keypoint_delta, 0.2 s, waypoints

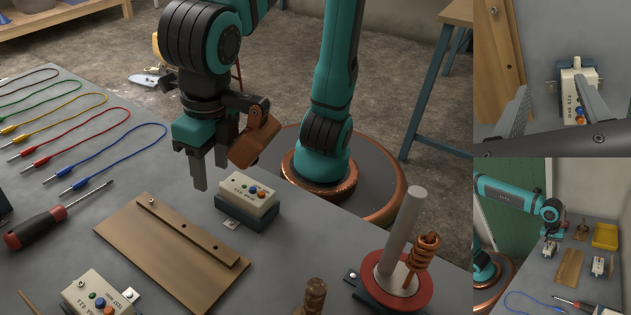R -47 403 447, 0 100 -1, 50 0 87, 52. Camera 497, -1 64 77, 100 1 0

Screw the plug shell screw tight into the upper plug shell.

R426501500519501520477500482
